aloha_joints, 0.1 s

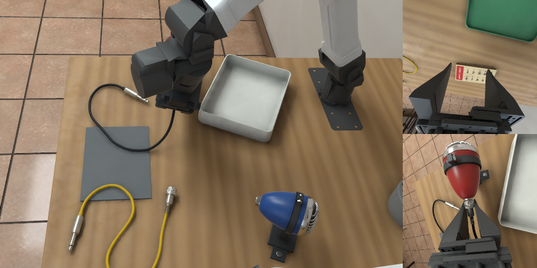R joints 20 25 95 64 121 -57, 413 -296 73, 11 -50 -86, -97 13 -20, 18. L joints 0 26 75 80 89 1, 398 293 112, -2 -2 -100, -1 100 -2, 75. Camera 493 394 663, -14 -66 -74, -99 11 9
[0.004, 0.446, 1.315, 1.398, 1.546, 0.019, 1.00, 0.355, 0.439, 1.664, 1.126, 2.106, -1.003, 0.24]

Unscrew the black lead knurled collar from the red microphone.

[0.004, 0.446, 1.315, 1.398, 1.546, 0.019, 1.00, 0.316, 0.595, 1.421, 1.401, 1.994, -1.054, 0.19]
